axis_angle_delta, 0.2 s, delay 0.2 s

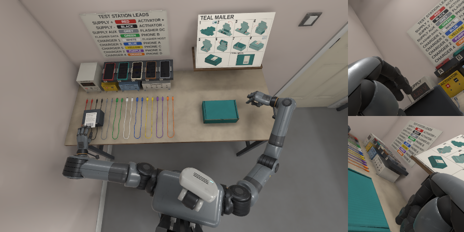R 682 -280 981, 18 44 -88, 29 83 48, 0, tips 23 43 81, 23 47 124, 6 44 75, -13 40 67. L 278 718 897, 82 27 -51, -49 -15 -86, 36, tips 17 -20 124, 26 -73 124, 6 -73 125, -15 -73 121. Base. Camera 67 38 1940, 39 13 -91, 23 -97 -3

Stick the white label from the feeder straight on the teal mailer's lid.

right position: 0.0 0.0 0.0; thumb: 0.0 0.1 -0.1; index: 0.0 0.1 0.0; middle: 0.0 0.0 0.0; ring: 0.0 0.0 0.0
left position: 2.0 0.6 -0.2; rotation: 0.55 -0.81 0.19 0.9; gripper: 3.7; thumb: 0.0 0.0 0.0; index: 0.0 0.0 0.0; middle: 0.0 0.0 0.0; ring: 0.0 0.0 0.0
base: 0.0 0.0 0.0
